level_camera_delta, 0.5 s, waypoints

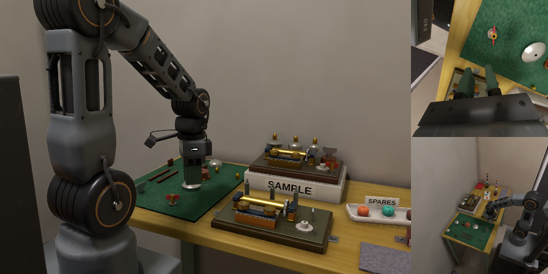R -35 306 777, 1 100 0, -18 0 98, 24. Base. Camera 1261, 0 25 97, 100 1 0

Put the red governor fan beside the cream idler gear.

R445538529501516501500 B500500500
